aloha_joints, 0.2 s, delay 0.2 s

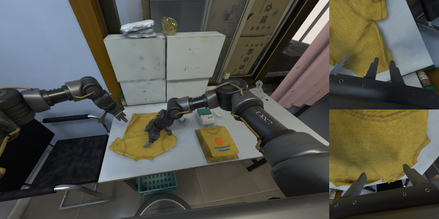R joints 84 10 -114 93 -31 -2 80, 488 73 50, 0 57 -82, -100 0 0, 100. L joints 88 33 -98 90 -65 -5 97, 602 207 106, 19 -20 -96, 76 65 2, 30. Torso joints 702. Base. Camera 131 -8 649, 70 -7 -71, -9 -100 0
[1.536, 0.582, -1.718, 1.576, -1.130, -0.083, 1.685, 0.27, 1.467, 0.172, -1.991, 1.621, -0.535, -0.029, 1.393, 0.91, 0.702, 0.000, 0.000, 0.000]

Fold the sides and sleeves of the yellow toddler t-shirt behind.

[1.529, 0.674, -1.707, 1.650, -1.136, -0.109, 1.712, 0.27, 1.460, 0.099, -1.979, 1.555, -0.551, 0.010, 1.371, 0.91, 0.702, 0.000, 0.000, -0.044]
